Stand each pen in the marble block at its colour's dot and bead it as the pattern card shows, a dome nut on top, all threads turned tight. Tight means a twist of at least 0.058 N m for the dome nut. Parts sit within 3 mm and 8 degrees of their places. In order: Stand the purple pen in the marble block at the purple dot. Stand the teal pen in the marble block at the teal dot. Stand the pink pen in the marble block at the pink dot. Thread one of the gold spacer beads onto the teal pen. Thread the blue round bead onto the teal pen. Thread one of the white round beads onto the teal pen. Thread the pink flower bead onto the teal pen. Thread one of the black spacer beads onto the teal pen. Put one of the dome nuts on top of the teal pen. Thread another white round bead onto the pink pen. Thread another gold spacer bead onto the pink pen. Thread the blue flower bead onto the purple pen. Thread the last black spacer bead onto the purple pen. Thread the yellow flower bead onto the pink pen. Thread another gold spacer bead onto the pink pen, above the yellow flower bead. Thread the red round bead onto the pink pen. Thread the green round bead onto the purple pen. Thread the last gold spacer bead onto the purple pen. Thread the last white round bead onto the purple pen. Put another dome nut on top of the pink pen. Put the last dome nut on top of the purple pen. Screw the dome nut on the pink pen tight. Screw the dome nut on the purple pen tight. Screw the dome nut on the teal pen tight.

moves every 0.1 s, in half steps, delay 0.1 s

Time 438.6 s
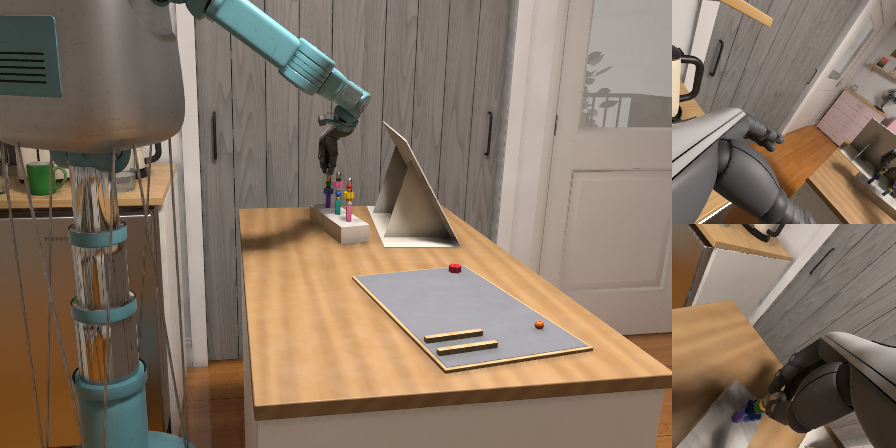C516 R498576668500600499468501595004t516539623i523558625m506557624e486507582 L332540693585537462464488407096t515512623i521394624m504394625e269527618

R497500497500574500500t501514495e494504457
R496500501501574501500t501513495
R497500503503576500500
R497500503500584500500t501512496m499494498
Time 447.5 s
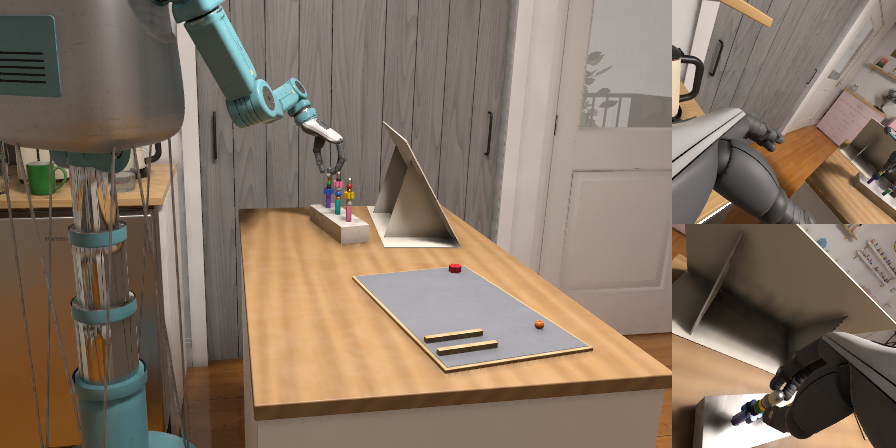C516 R497576668500600500599500486018t515530624i524564625m506563625e458529597 L332540693585537462464488407096t515512623i521394624m504394625e269527618

R500500497501394501500
R503500497501392501500e573458411
R504498499501392501500
R503498500501392501500
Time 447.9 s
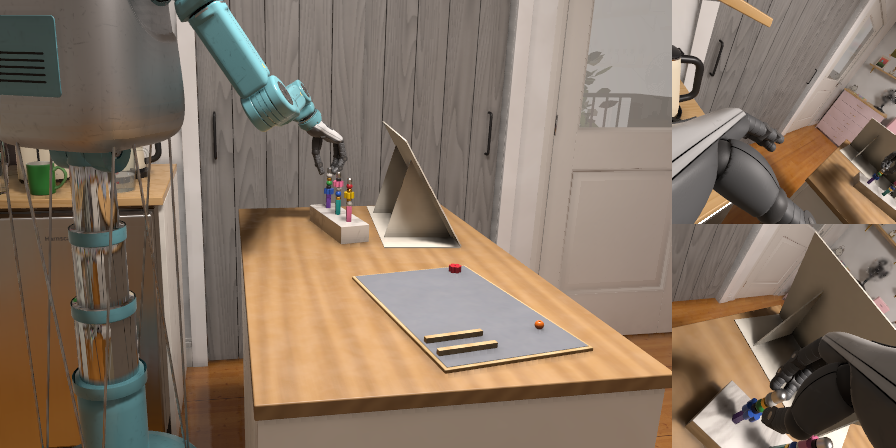C516 R497577668500600499579500561019t515530624i524564625m506563625e473522578 L332540692585537462464488407096t515512623i521394624m504394625e269527618

R503498500501394501500
R506498500501404501500
R510496502503420503500
R511496501503428503500
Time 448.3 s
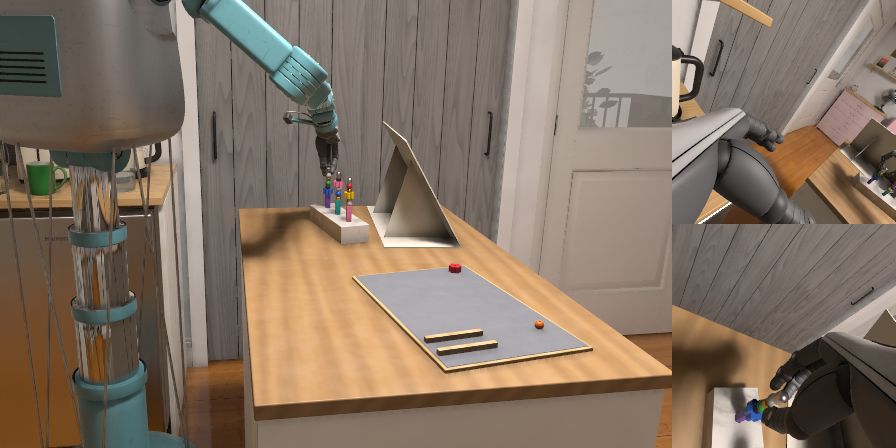C516 R496577667501600499516501599019t515530624i524564625m506563625e486507576 L332540693585537462464488407096t515512623i521394624m504394625e269527618

R511496501501430501500
R510496502500428500500
R504496504500428500500
R501498504501450501500
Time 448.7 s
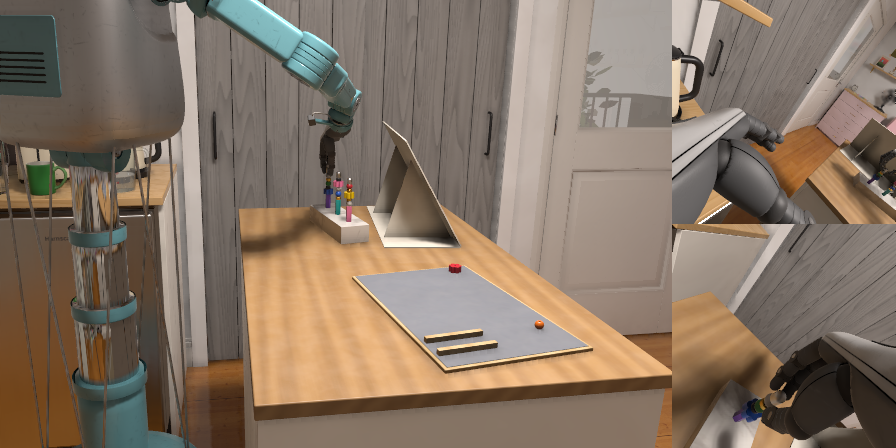C516 R498577667501600499464501593019t515530624i524564625m506563625e488505584 L332540692585537462464488407096t515512623i521394624m504394625e269527618

hold
R501500499500496500500
R501498499
Rt500502500i500498500m500498500
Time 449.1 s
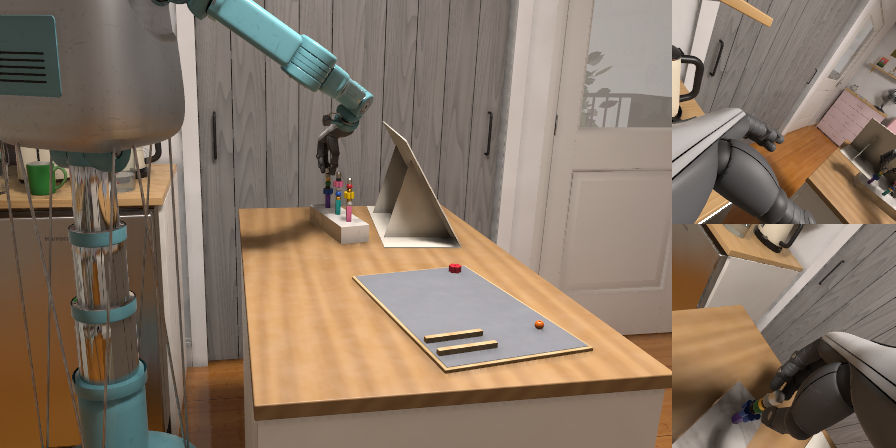C516 R498576668500600500450500587019t515530624i524564625m506563625e487506586 L332540693585537462464488407096t515512623i521394624m504394625e269527618

R501500501500502500500t500505500i500495500m500495500
R500500500500506500500t500505500i500495500
R500500500500508500500t500505500i500495500m500495500
R500500500500508500500t500505499i499497499m500498499
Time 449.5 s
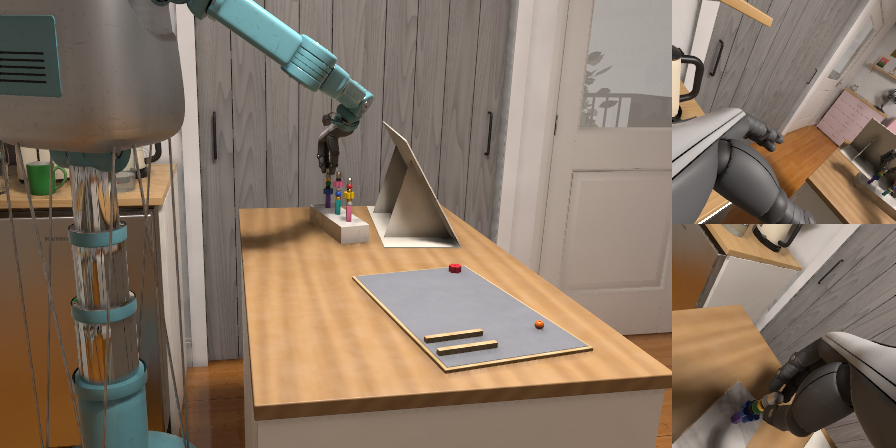C516 R498576668500600500452500588010t515534624i524559626m506559625e487506586 L332540693585537462464488407096t515512623i521394624m504394625e269527618

R500500500500506500500t501512496i499493498m500494497
R500500500500508500500t501514495i498493497m500494497
R500500500500528500500t501509497i499495498m500496498
R499500499499554499500i499495498
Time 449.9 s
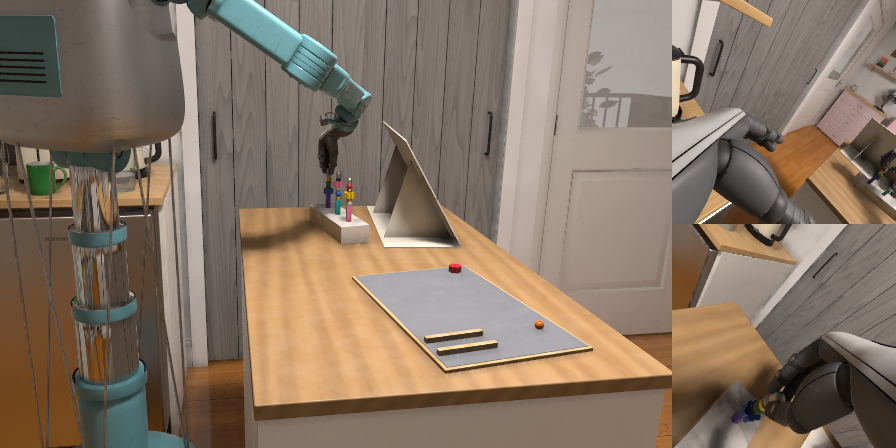C516 R498576668500600500459500591004t515537624i524557625m506557624e488505583 L332540693585537462464488407096t515512623i521394624m504394625e269527618

R497500497500568500500
R497500500501570501500t501510496i499494498m500495498
R496500501501570501500t501511496e486520475
R497500503500572500500
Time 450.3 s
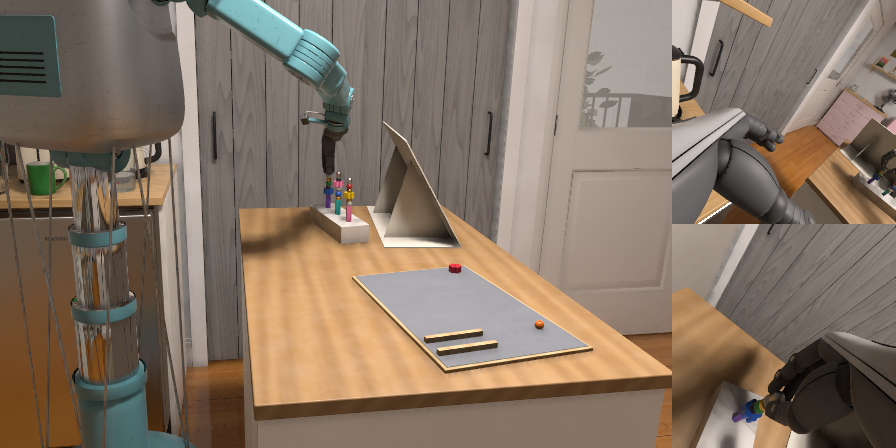C516 R498576668500600499506501600005t515537623i524557625m506557624e488505576 L332540692585537462464488407096t515512623i521394624m504394625e269527618

R499500501500584500500t501511496i498493498
R500500500500600500500
R501500501500608497500
R501500501500610497500
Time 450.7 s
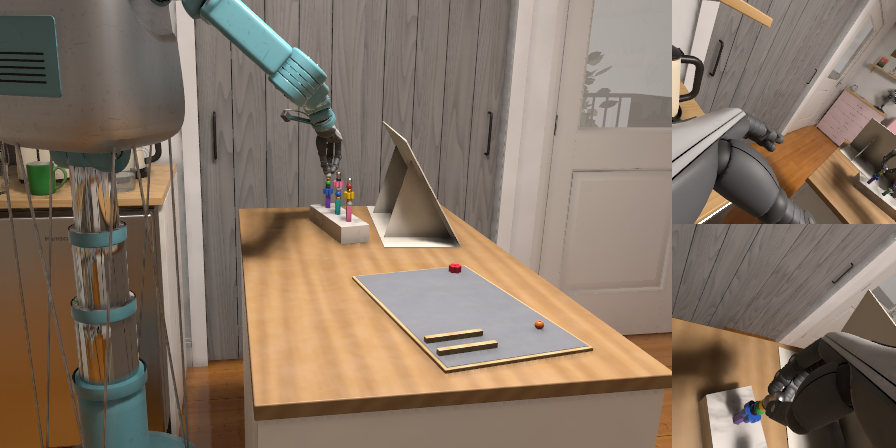C516 R497576668499600500565501576004t515537623i523557625m507557624e476519578 L332540692585537462464488407096t515512623i521394624m504394625e269527618

R500500503499608499500
R499500501499608501500
R497500503499608501500
R497500503497608500500t501510497i499494498e448504613
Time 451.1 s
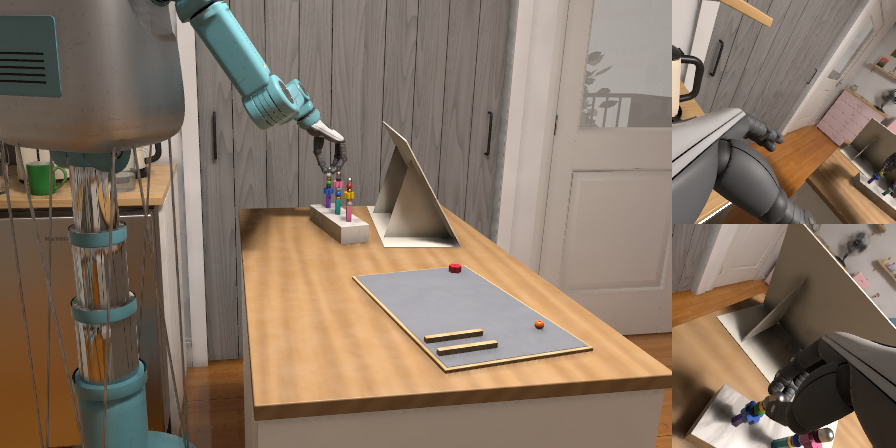C516 R498576668499600501600501507004t515537623i523557625m507556624e461528595 L332540693585537462464488407096t515512623i521394624m504394625e269527618

R498500504497608500500
R500500503497608500500
R499500501499608501500i499495498
R497500503499604501500t502510497m499496499
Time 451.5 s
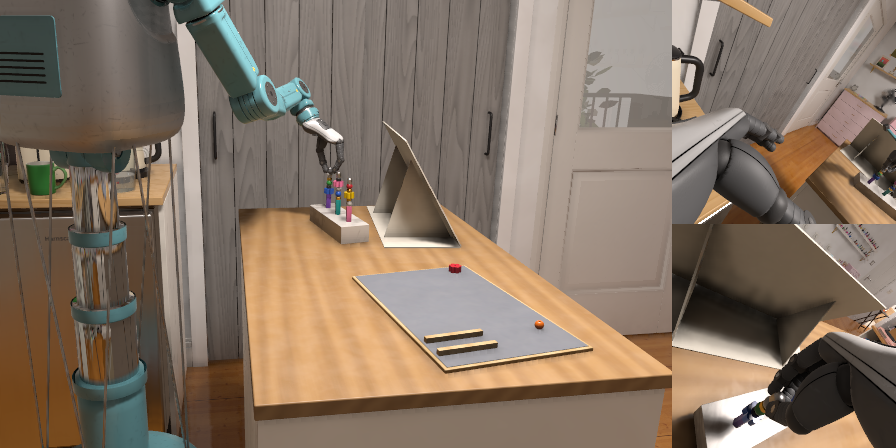C516 R498576669500600501575501434005t515537624i524557625m507556624e453523619 L332540693585537462464488407096t515512623i521394624m504394625e269527618

R494500502499572501500t502509497
R494498502499530501500
Rt501507498i499496499m500497499
Rt500505499i500497499m500499499
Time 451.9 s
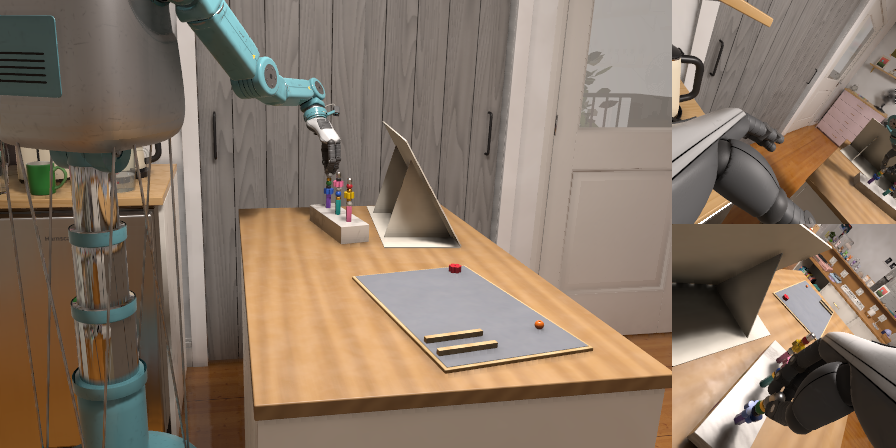C516 R498576669500600501541501409005t515537624i524557625m506556625e454515629 L332540693585537462464488407096t515512623i521394624m504394625e269527618

hold
R500500500
Rt501505498i499498499
Rt501503499
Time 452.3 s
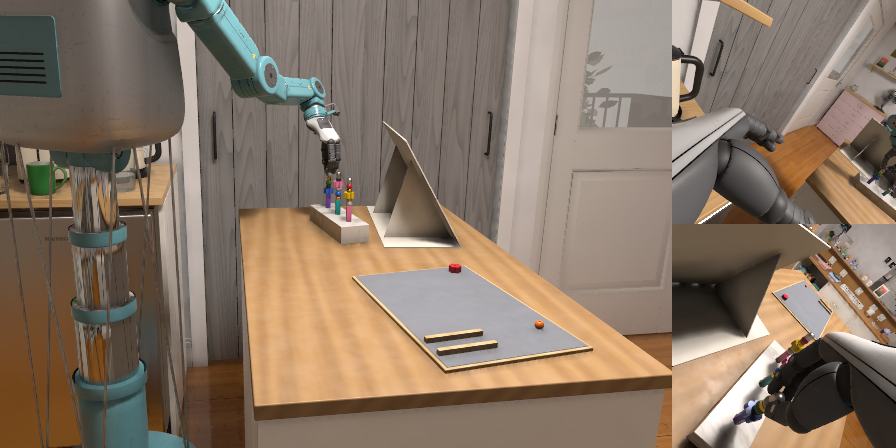C516 R498576669500600501542501409005t515537624i524557625m506557624e454515629 L332540693585537462464488407096t515512623i521394624m504394625e269527618

R500500500500498500500t500501500i500499500m500499500
R500500500500494500500t500499500i501500500m500501500
R500500500500492500500t500499500i500501500
R500500500500488500500t500498500i500502500m500502500
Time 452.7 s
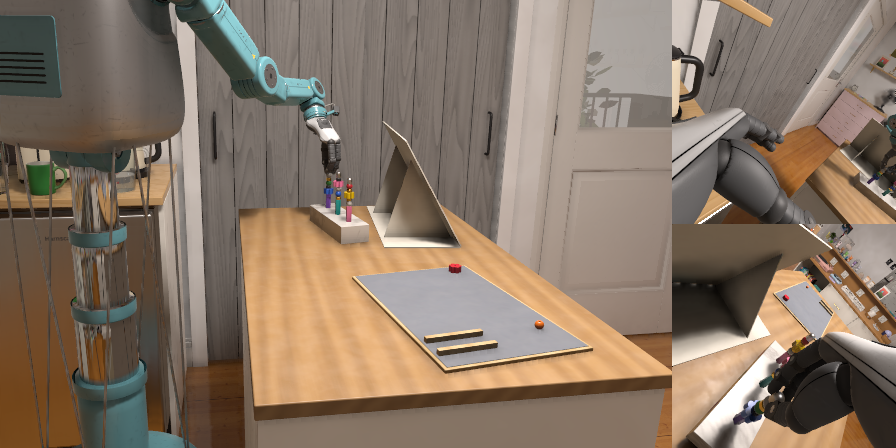C516 R497576669500600501544501410007t515535624i525558625m506557625e453516628 L332540693585537462464488407096t515512623i521394624m504394625e269527618

R501500499500456500500t500498500i500503500m500503500
R500500497500418500500t500496500i500504500m500505500e505556415
R497500497500398500500i500504500
R496502498500392500500t500497500
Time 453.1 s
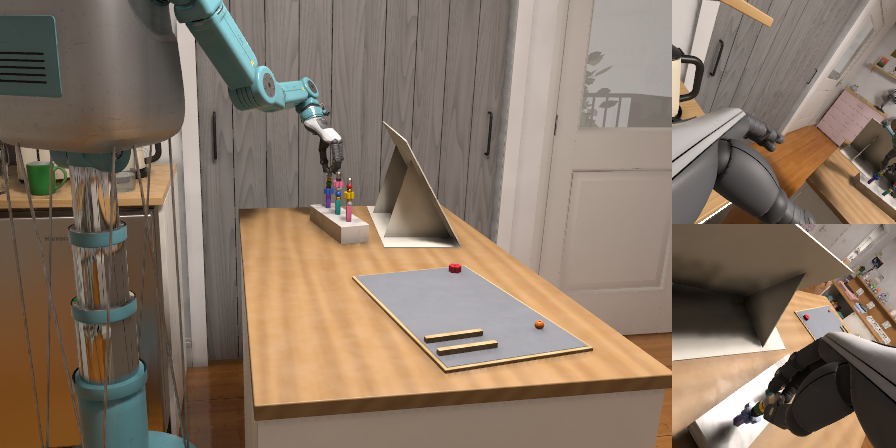C516 R498576669500600500577500436014t515532624i525561625m506561625e455525613 L332540693585537462464488407096t515512623i521394624m504394625e269527618

R499502499500392500500
R499500499500392500500i499501500m500501501e551504388
R500500497501394501500
R501500499501394501500
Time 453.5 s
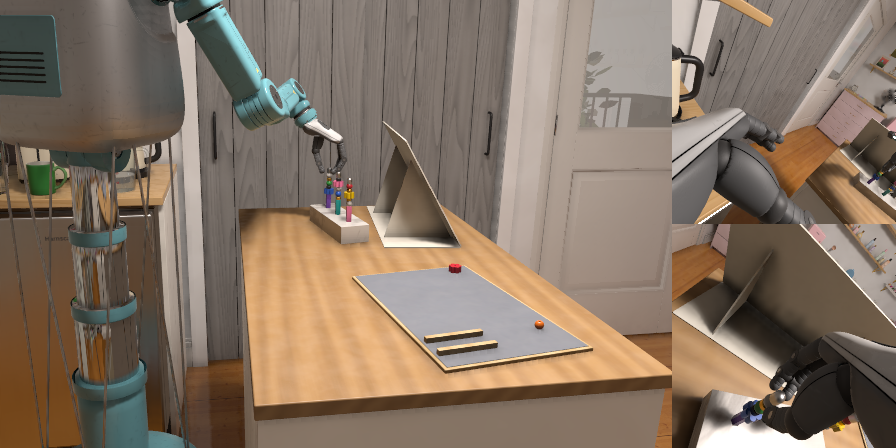C516 R497576668500600499599500510018t515530624i524564625m506563625e464527590 L332540693585537462464488407096t515512623i521394624m504394625e269527618

R501498499501392501500
R504498499501392501500e579436430
R504500499501392501500
R504500499501394504500
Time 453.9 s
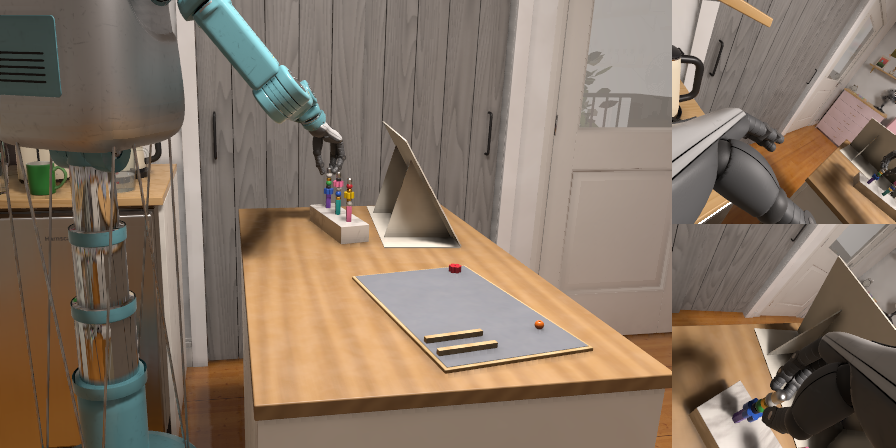C516 R497577668501600499562501578018t515530624i523564625m506564626e480515576 L332540693585537462464488407096t515512623i521394624m504394625e269527618

R507496502503408503500
R510494502504424502500
R510496502501432501500
R510496502501432501500
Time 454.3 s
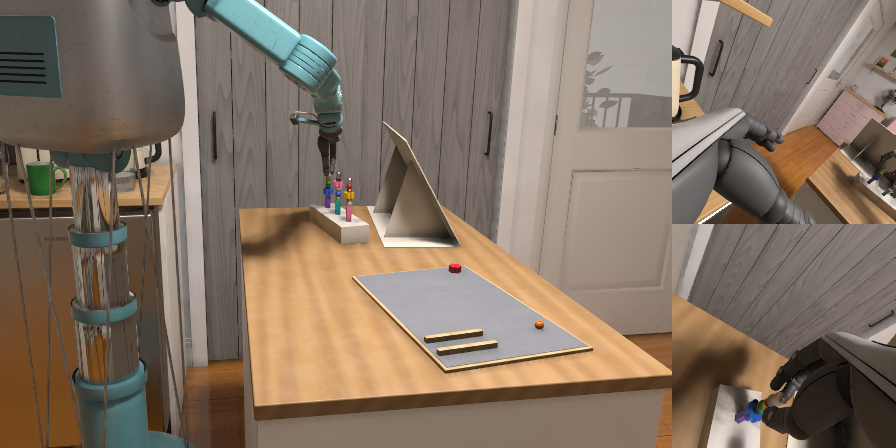C516 R497577667500600499501501600018t515530624i523564625m506564626e489503578 L332540693585537462464488407096t515512623i521394624m504394625e269527618

R508496503501430501500
R505498503501430501500
R501498504501452501500
R500498503501480499500
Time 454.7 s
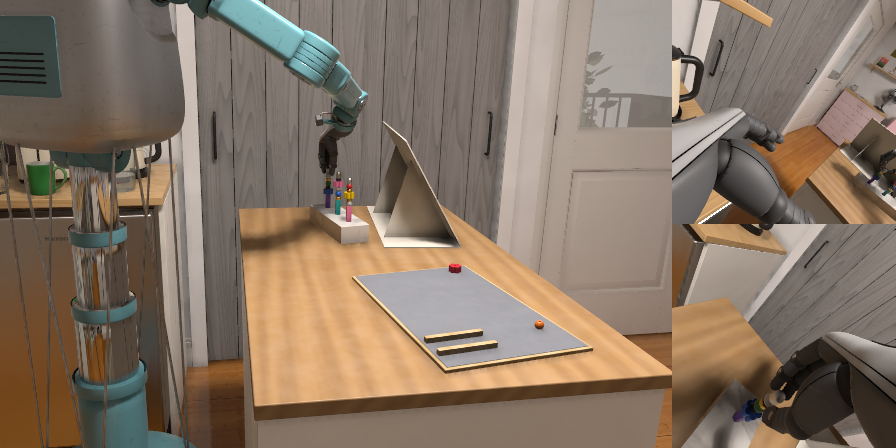C516 R498576668500600500454500589018t515530624i523564625m506564626e488505586 L332540693585537462464488407096t515512623i521394624m504394625e269527618

hold
R500500500500500500500
R500500500
Rt500501500i500499500m501498500
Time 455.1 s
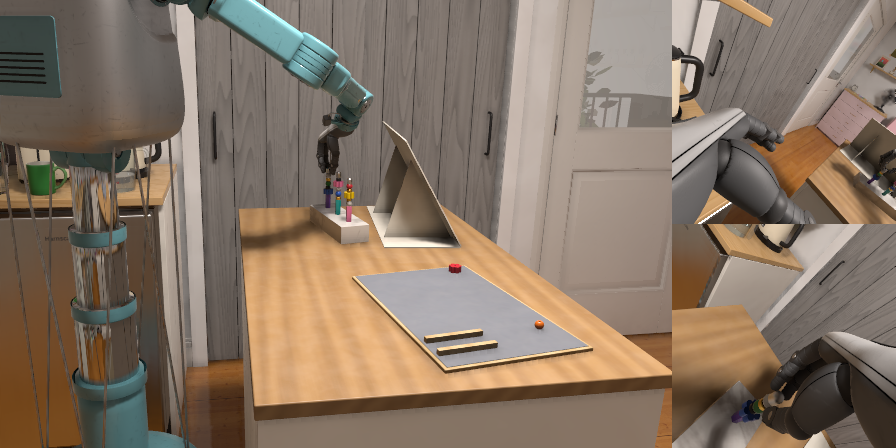C516 R498576668500600500450500587018t515530624i523564625m506564626e488505587 L332540692585537462464488407096t515512623i521394624m504394625e269527618

R500500500500502500500t500504500i500496500m501495500
R500500500500506500500m500494500
R500500500500508500500t500504500i500495500
R500500500500508500500t500501500i500499500m500499499
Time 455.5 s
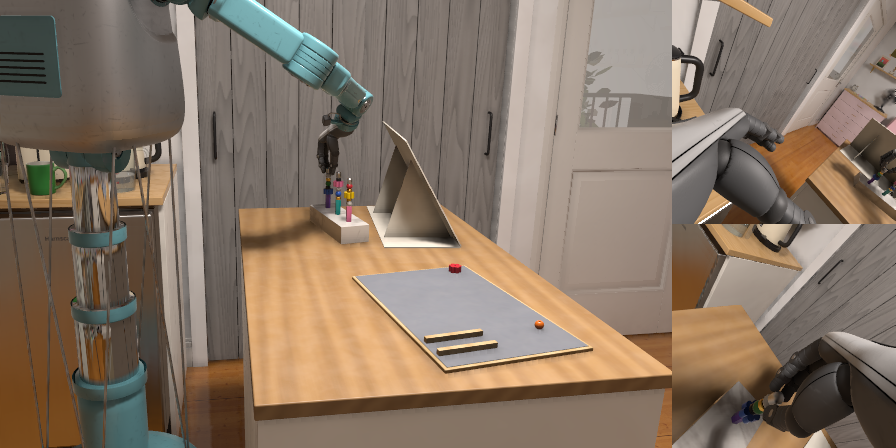C516 R498576668500600500453500588011t515534624i523561625m506559626e488505586 L332540693585537462464488407096t515512623i521394624m504394625e269527618

R500500500500506500500t501508498i500496499m500495498
R501500499500508500500t502516494i499492497m500492496
R501500499499528499500t502519493i498491497m499490496
R500500500499552499500t501516494
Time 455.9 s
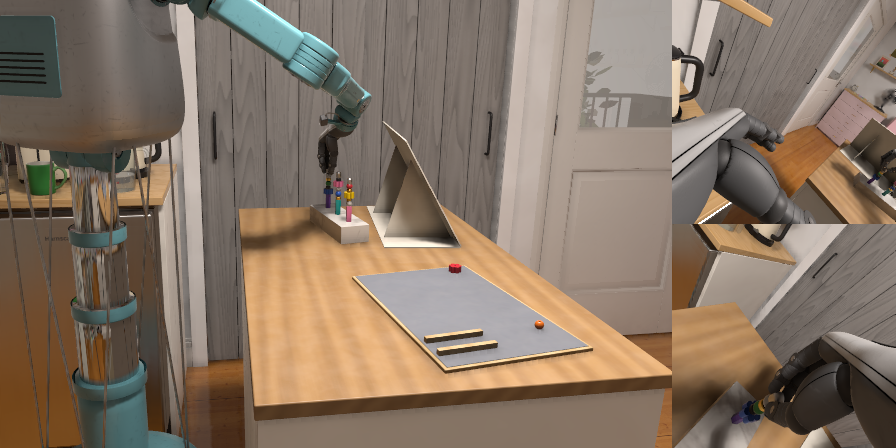C516 R498576668500600500459500591004t516537623i524558625m507556624e489504583 L332540693585537462464488407096t515512623i521394624m504394625e269527618

R499500499500564500500t501514495m499492497
R496500498501568501500i499492497m500494497
R497500500501568501500t500513495i499493497
R496500501500568500500t500512496i499494498m500495498e478532482
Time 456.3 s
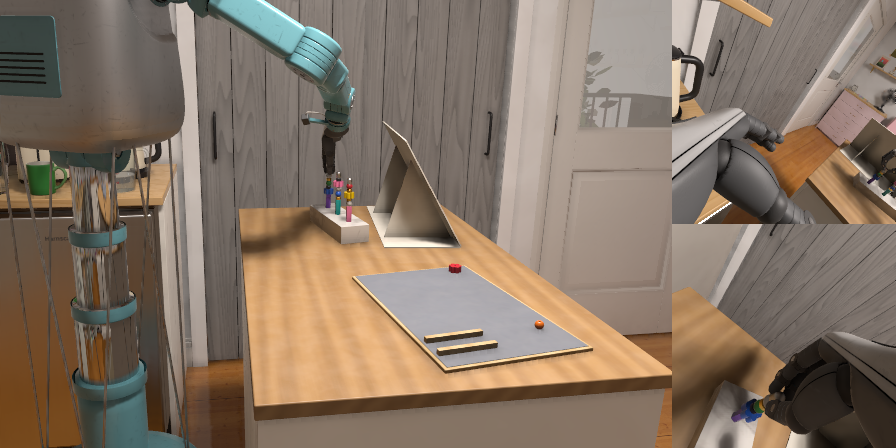C516 R497576668500600499504501600004t516537623i523558625m506555624e489503577 L332540693585537462464488407096t515512623i521394624m504394625e269527618

R497500503500576500500
R499500501500592500500t500511496
R501500501501604499500
R501500501500610497500t500510497i499495499m500495498
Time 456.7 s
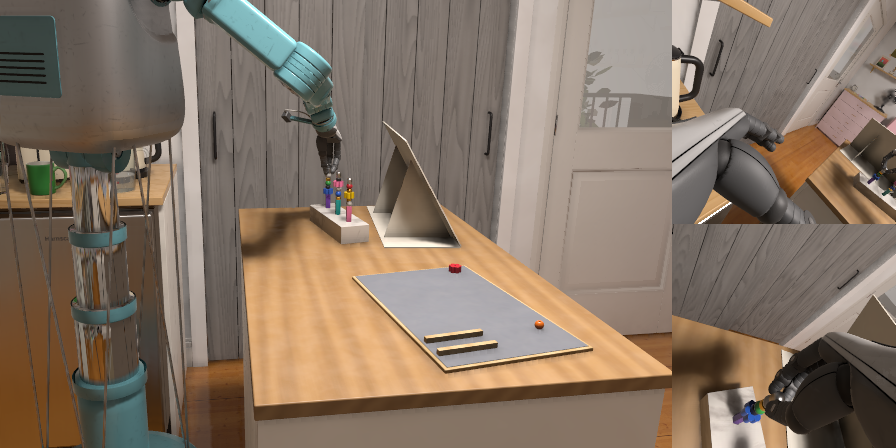C516 R497576668499600500560501580004t515537623i523558625m506556625e479516577 L332540692585537462464488407096t515512623i521394624m504394625e269527618

R500498503499610499500t500509497
R500500503499608501500
R499500501499608501500t500508497i500496498m500496498
R497500503497608500500i500497498e444512608
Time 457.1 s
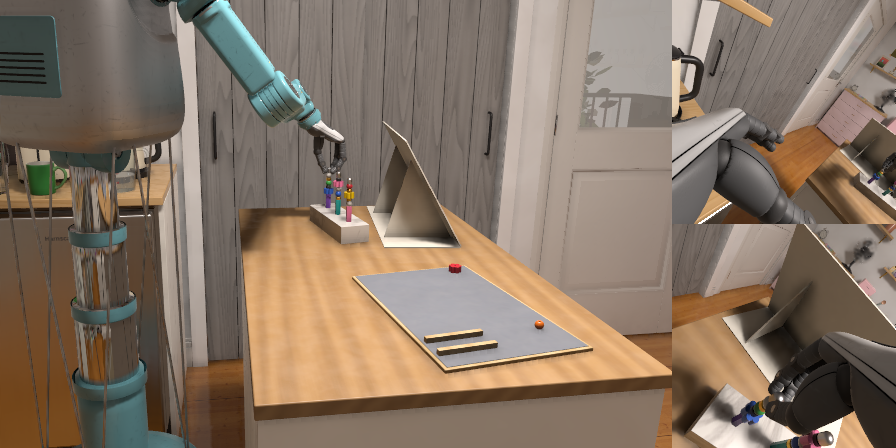C516 R498576668499600501599501513005t515537624i523557625m506556625e464527594 L332540693585537462464488407096t515512623i521394624m504394625e269527618

R497500503497608500500t501507498m500497498
R498500504497608500500t501508498
R498500504499608501500t501511497i499496499m499495498
R500500503499608501500t501512496m499494498
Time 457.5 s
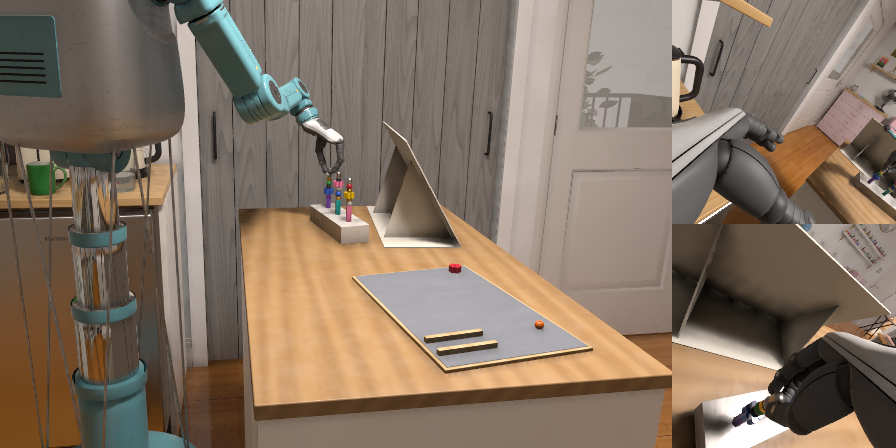C516 R498576669500600501579501439005t515536624i524557624m507556625e455523617 L332540693585537462464488407096t515512623i521394624m504394625e269527618

R497500503497582500500t502512496i499495499m499493497
R494500502499540501500t502511496
Rt502509497i499496499
Rt502507498i499498499m500495498
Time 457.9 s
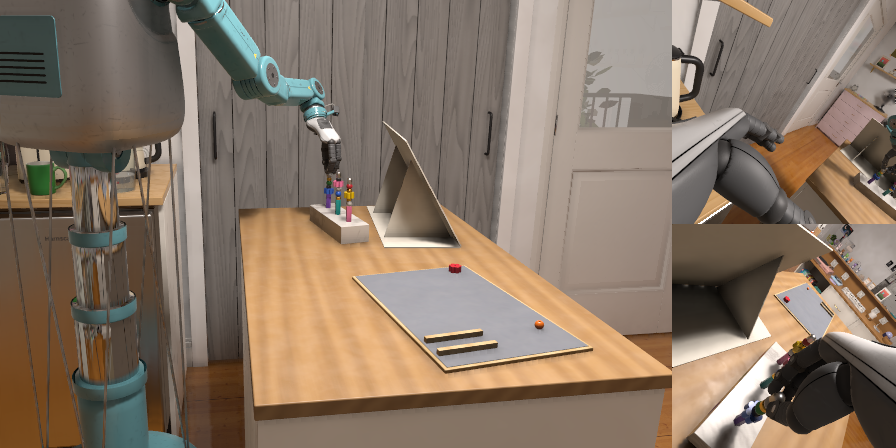C516 R498576669500600501542501409004t514537624i524557625m506556625e455515628 L332540693585537462464488407096t515512623i521394624m504394625e269527618

Rt502506498
Rm500497498
Rt501506498
R499500501
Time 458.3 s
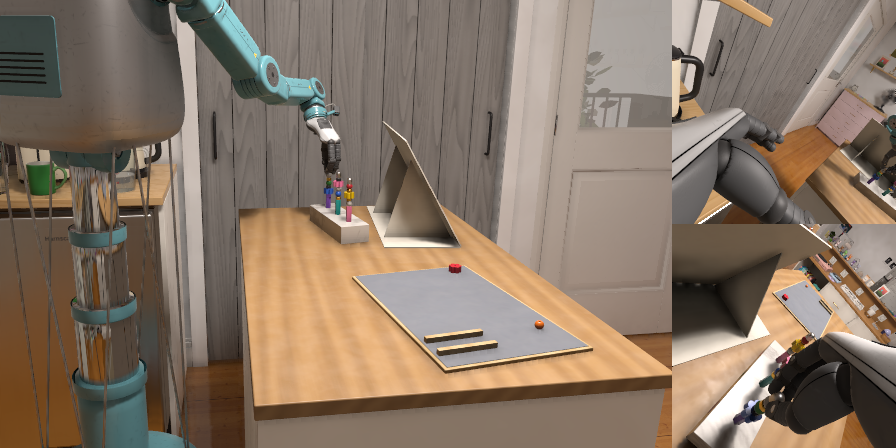C516 R498576669500600501542501409005t515537624i523558625m506556624e455515628 L332540693585537462464488407096t515512623i521394624m504394625e269527618

Rt501508498i499496499m500496499
Rt501510497m500495498
hold
Ri499495498m500494497
Rt501507498i499496499m500495499
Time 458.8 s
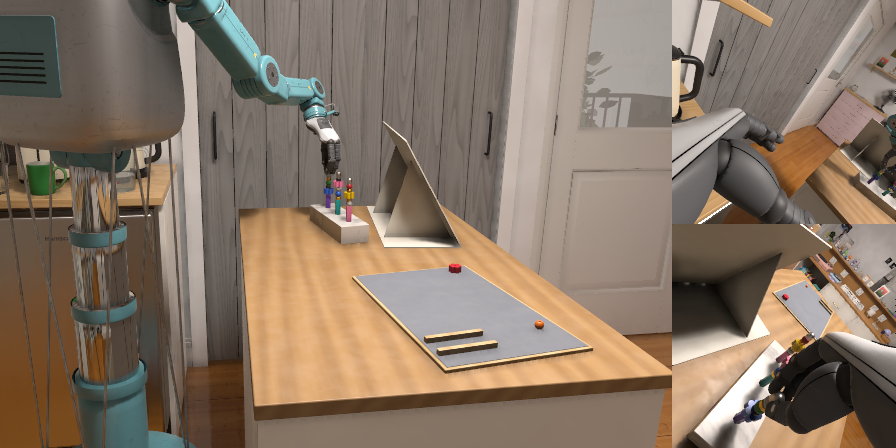C516 R497576669500600501542501409005t515537624i523558625m506556625e454515628 L332540693585537462464488407096t515512623i521394624m504394625e269527618

R500500500500498500500t500502499i500499499m500498499
R500500500500496500500t500499500i500501500m500501500
R500500500500494500500t500499500i500502500m500502500
R500500500500486500500t500499500i500502500m500503500
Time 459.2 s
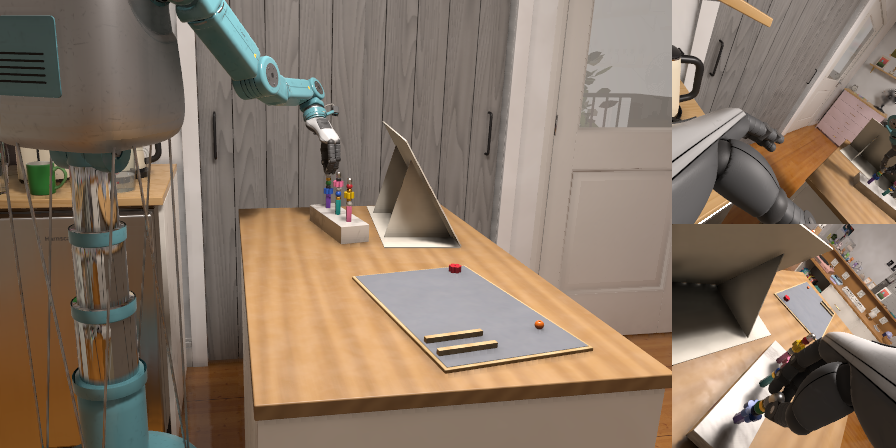C516 R497576669500600501545501410008t515535624i523559625m506557625e454516628 L332540693585537462464488407096t515512623i521394624m504394625e269527618

R500500500500452500500t500498500i500503500m500503500
R499500499500414500500t500496500i500504500m500504500e510554411
R499500496500396500500i500503500m500504500
R499502496500392500500t500497500
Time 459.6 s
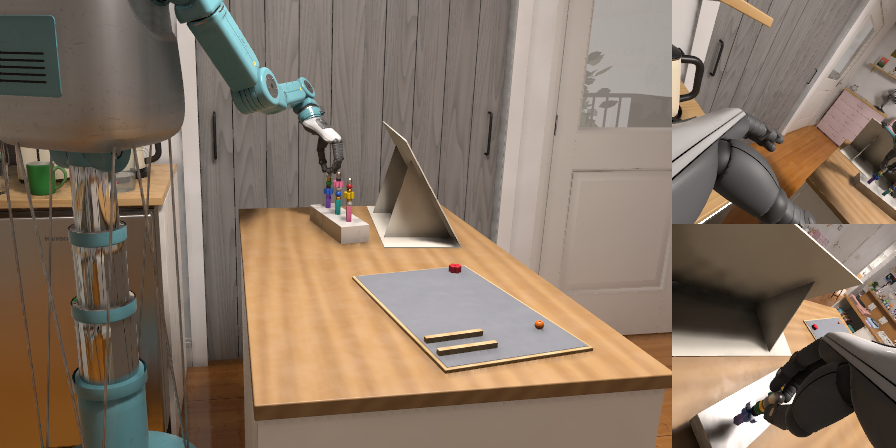C516 R497576669500600500584500445015t515532624i523563625m506562625e456525612 L332540693585537462464488407096t515512623i521394624m504394625e269527618

R499502499500392500500m500502500
R499500499500392500500t500499500e555500390
R500500497501394501500
R500500497501394501500
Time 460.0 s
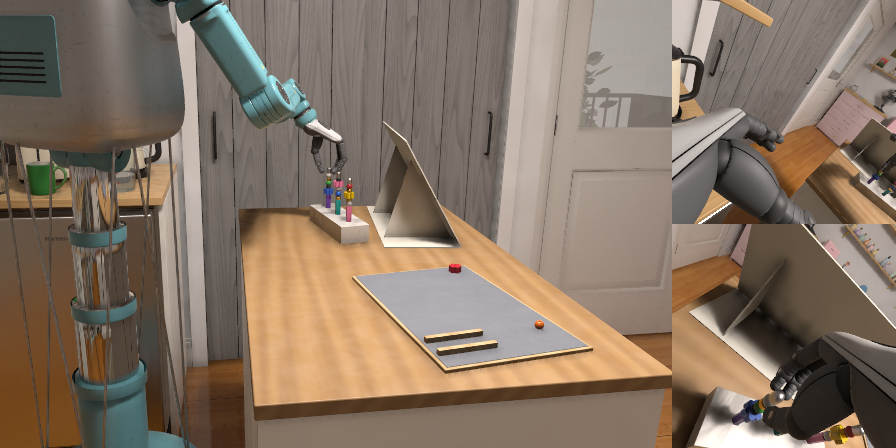C516 R497576668500600499598500522018t515531624i523563625m506563625e467526590 L332540693585537462464488407096t515512623i521394624m504394625e269527618

R501500499501392501500e572446418
R504498499501392501500t500499500
R506498500501394501500
R506498500503398503500
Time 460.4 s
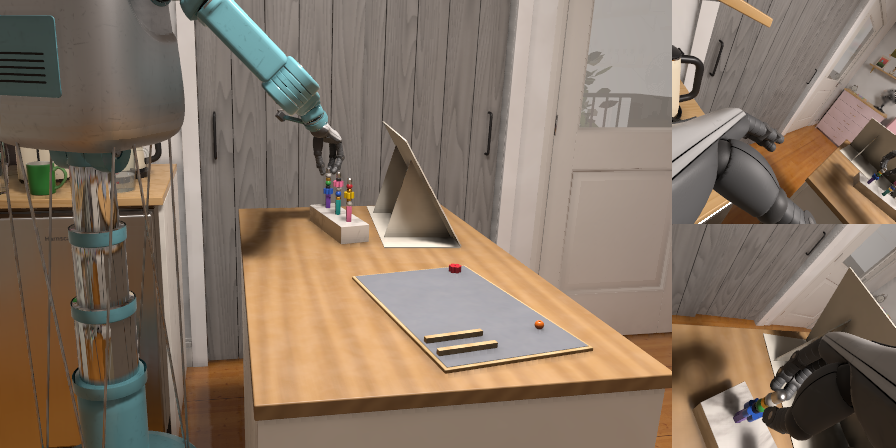C516 R496577668500600498553501585018t515530624i523563625m506563625e482513576 L332540693585537462464488407096t515512623i521394624m504394625e269527618

R506498500503412503500
R508496501501426501500
R510496502501434501500
R513496502501436501500
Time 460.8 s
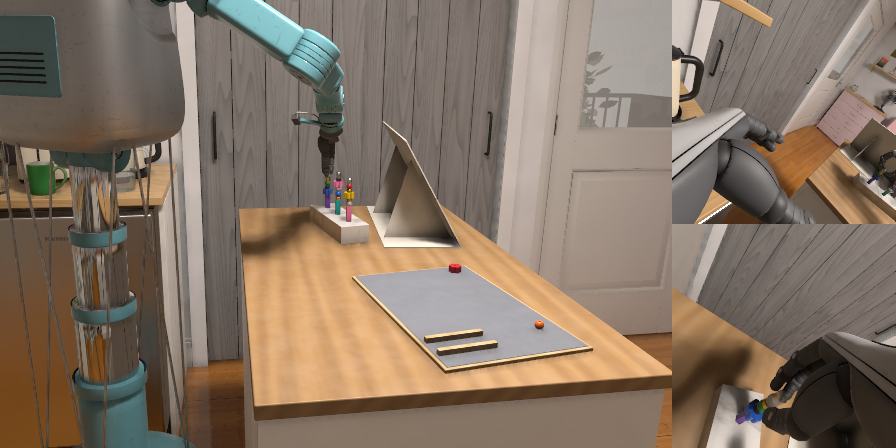C516 R497577668500600499496501600019t515530624i523563625m506563625e490502578 L332540693585537462464488407096t515512623i521394624m504394625e269527618

R508496503501434501500
R503498503501430501500
R500498503503446500500
hold
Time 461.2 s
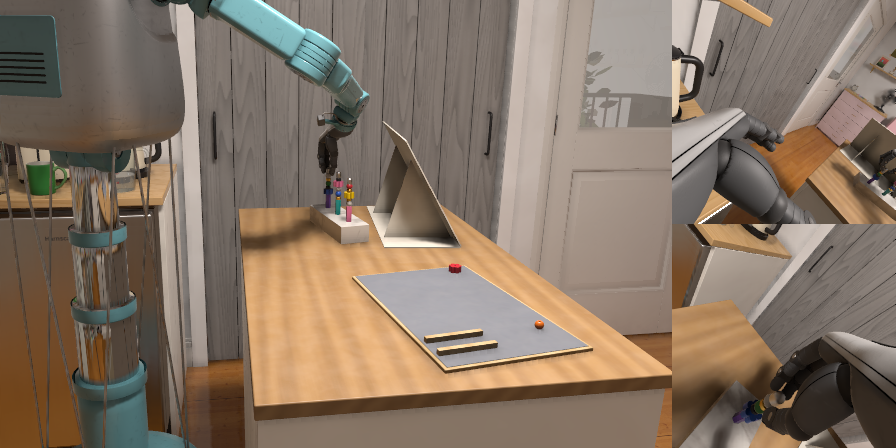C516 R498576668500600500452500588019t515530624i523563625m506563625e489503586 L332540693585537462464488407096t515512623i521394624m504394625e269527618

R501500499500494500500
hold
R501500501
hold
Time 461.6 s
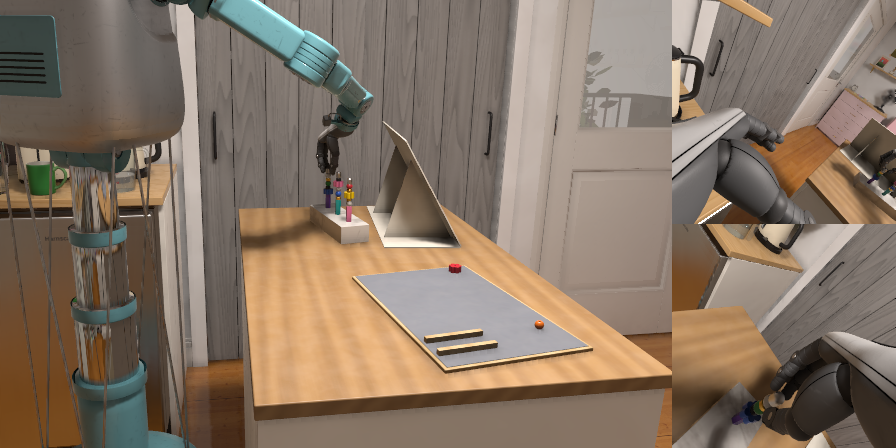C516 R498576668500600500450500587019t515530624i523563625m506563625e488504587 L332540692585537462464488407096t515512623i521394624m504394625e269527618

Ri500501500
R500500500499502499500t500504500i500496500m500496500
R500500500500504500500
R500500500500506500500m500496500
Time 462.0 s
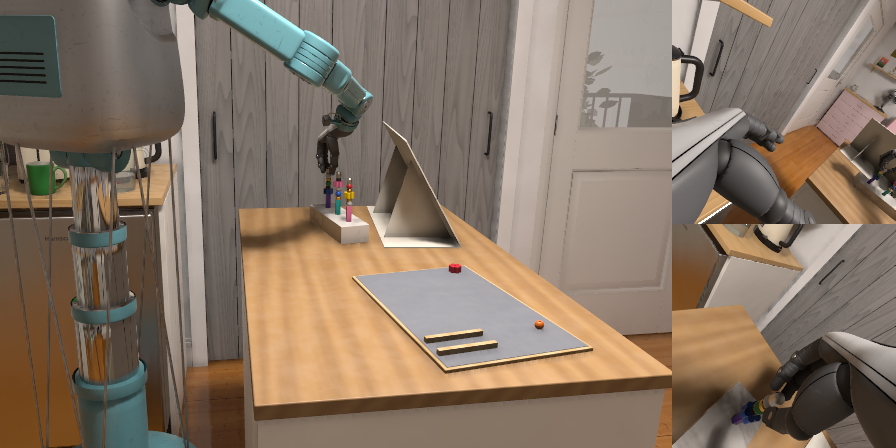C516 R498576668500600500451500587014t515532624i524561625m506561625e489504587 L332540693585537462464488407096t515512623i521394624m504394625e269527618

R500500500500508500500t500503500i500496500m500496500
R500500500500508500500t500503500
R501500499500508500500t501504499m500498499
R500500497500522500500t502515495i499494497m500494497
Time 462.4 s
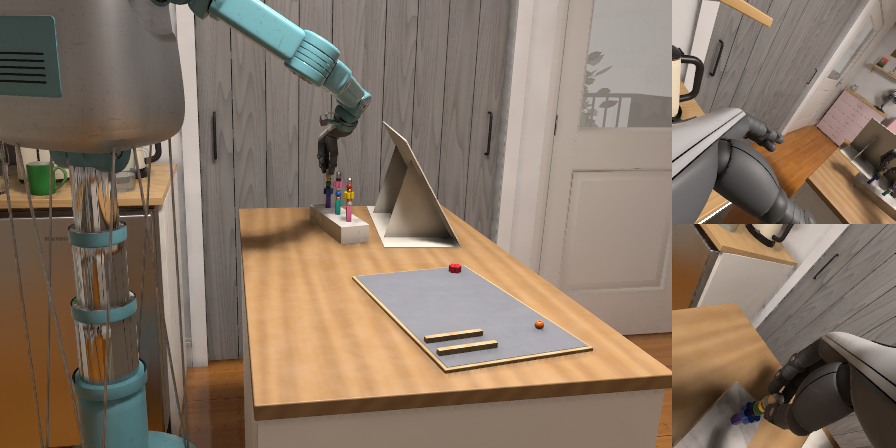C516 R498576668500600500456500590008t515535624i524558625m506557625e489503585 L332540693585537462464488407096t515512623i521394624m504394625e269527618

R499500499499544499500t502514495
R499500499500560500500t501512496
R497500500501564501500t501513495i498493497m499494497
R497500500501564501500t502515495i498492498m499493497
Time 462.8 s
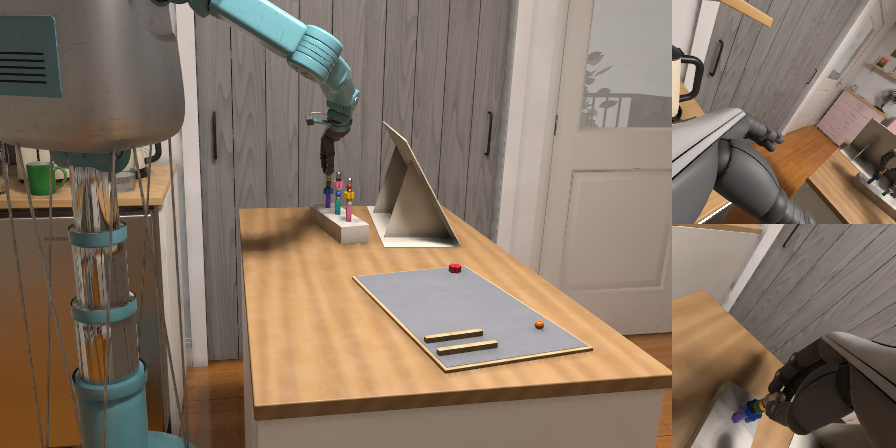C516 R497577668500600499493501600004t515537623i524557624m506557624e491501579 L332540693585537462464488407096t515512623i521394624m504394625e269527618

R496498501500564500500t502517493i498491497m499492496
R497498503500568500500
R499500501500584500500t503515494
R500500503500600500500t503514495i499492497m500493497
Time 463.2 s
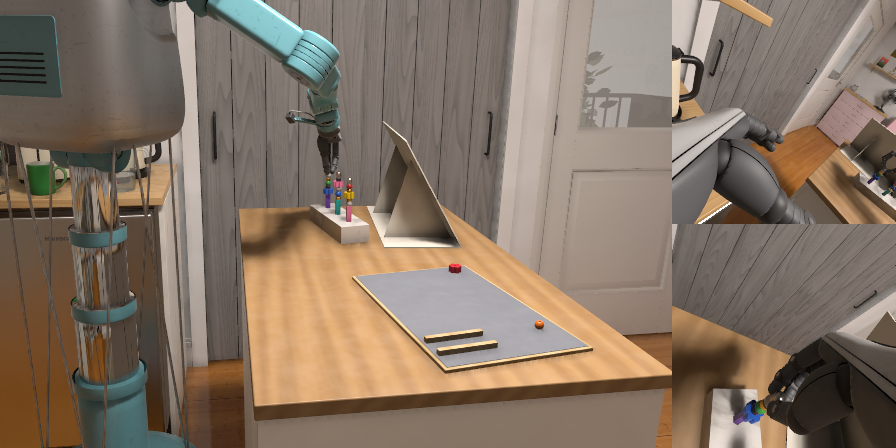C516 R497577668499600499544501590003t514538623i524557625m505556624e486507576 L332540693585537462464488407096t515512623i521394624m504394625e269527618

R501498501501608499500t503513495
R500498503500610497500i498493497m500494497
R500498503499610499500t503514495i498493498m500494498
R500500503499608501500t503513496m500495498
